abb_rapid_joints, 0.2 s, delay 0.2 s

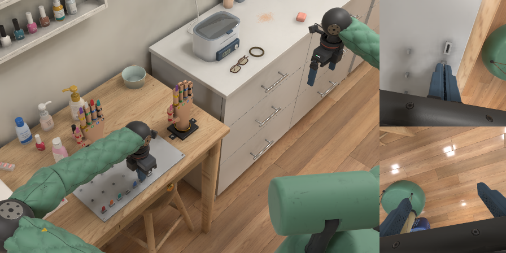R joints -66 83 95 120 102 -116 25, 464 -630 267, 0 0 -100, 0 -100 0, 110. L joints 106 26 -112 109 100 -71 -8, 693 -12 28, 0 0 -100, -100 -6 0, 1. Torso joints 482. Base. Camera -106 528 1313, 49 -47 -74, -68 -73 1
T_ROB_R: MoveAbsJ [-65.9,82.5,94.8,120.1,102.3,-115.9,25.3], vmax, fine, tool0;
T_ROB_R: g_MoveTo 110.0;
T_ROB_L: MoveAbsJ [106.5,26.2,-112.1,108.9,99.7,-71.3,-8.1], vmax, fine, tool0;
T_ROB_L: g_MoveTo 1.1;
Set_torso [482.5];
Set_base [0.0,0.0,0.0];

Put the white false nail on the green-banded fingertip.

T_ROB_L: MoveAbsJ [107.3,25.9,-111.5,108.5,100.8,-72.0,-8.3], vmax, fine, tool0;
T_ROB_L: g_MoveTo 0.0;
